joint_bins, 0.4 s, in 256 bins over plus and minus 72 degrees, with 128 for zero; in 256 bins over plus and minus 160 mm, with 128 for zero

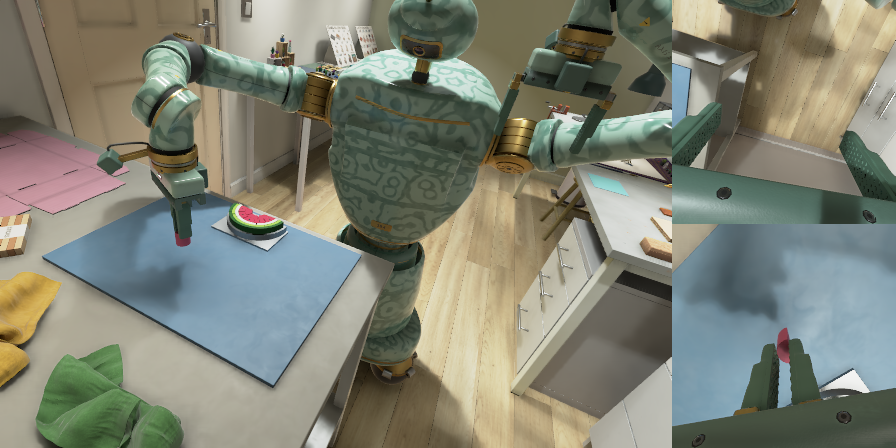R joints 130 51 -108 95 -111 104 39, 589 -293 844, 0 0 -100, -49 -87 0, 11. L joints 151 53 -72 121 -104 154 -161, 344 226 1077, 0 0 -100, 0 100 0, 110. Torso joints 125. Base. Camera 977 78 1218, -81 -21 -55, -34 93 15

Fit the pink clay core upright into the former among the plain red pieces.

130 143 135 168 125 133 214 22 128 128 128 128 128 128 128 255 129 128 128 128
